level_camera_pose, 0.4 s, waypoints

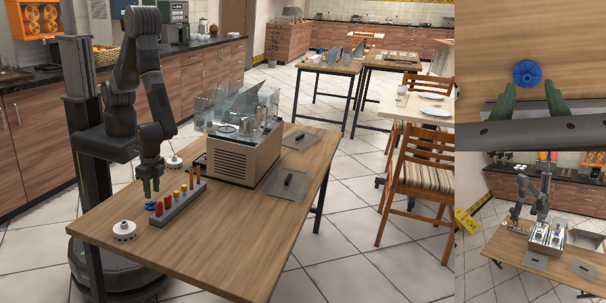R -246 651 1050, 0 100 1, 41 -1 91, 40. Base. Camera 714, 2 42 91, 100 -4 0
R438663513500600501541499591040 B500500500

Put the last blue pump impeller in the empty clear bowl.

R438672512500600500541500591040
